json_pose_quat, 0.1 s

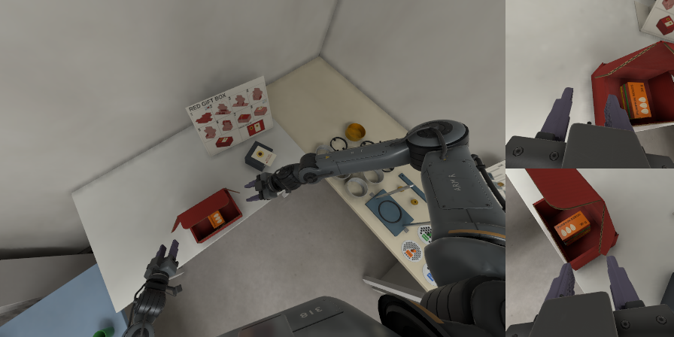R 397 -60 227, 13 67 -73, 99 -16 3, 46. L 296 303 177, 74 -11 -66, 5 -98 21, 45. Base. Camera 213 -17 986, 35 -11 -93, -30 -95 0
{"right": {"position": [0.397, -0.060, 0.227], "rotation": [0.226, -0.704, -0.609, -0.287], "gripper": 0.046}, "left": {"position": [0.296, 0.303, 0.177], "rotation": [0.087, 0.909, 0.067, 0.403], "gripper": 0.045}, "base": [0.000, 0.000, 0.000]}

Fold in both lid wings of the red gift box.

{"right": {"position": [0.398, -0.067, 0.222], "rotation": [0.192, -0.731, -0.575, -0.314], "gripper": 0.044}, "left": {"position": [0.292, 0.301, 0.189], "rotation": [0.077, 0.912, 0.012, 0.402], "gripper": 0.043}}
